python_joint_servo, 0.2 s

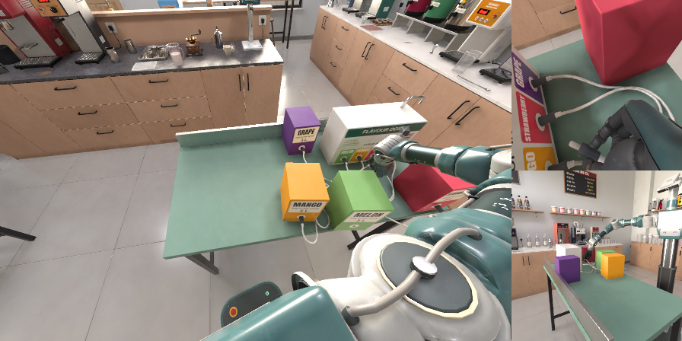R joints 66 90 -105 74 -114 45 -15, 366 -719 85, 63 -19 -76, -72 -51 -47, 4, tips 16 33 124, 16 59 125, 7 45 63, -10 44 56, -22 42 51. Torso joints 838. Base. Camera 119 -37 692, 56 -24 -80, -40 -92 0
arm.servo_j([1.160, 1.569, -1.828, 1.296, -1.981, 0.791, -0.253])
arm.gripper.move(0.004)
arm.move_thumb(0.016, 0.033, 0.124)
arm.move_index(0.016, 0.059, 0.125)
arm.move_middle(0.007, 0.045, 0.063)
arm.move_ring(-0.010, 0.044, 0.056)
arm.move_little(-0.022, 0.042, 0.051)
torso.move(0.838)
base.move(0.000, 0.000, 0.000)

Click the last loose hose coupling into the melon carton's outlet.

arm.servo_j([1.140, 1.508, -1.834, 1.263, -2.064, 0.953, -0.050])
arm.gripper.move(0.000)
arm.move_thumb(0.016, 0.038, 0.123)
arm.move_index(0.016, 0.055, 0.124)
arm.move_middle(0.007, 0.045, 0.064)
arm.move_ring(-0.010, 0.042, 0.057)
arm.move_little(-0.021, 0.042, 0.051)
base.move(0.000, 0.000, 0.001)
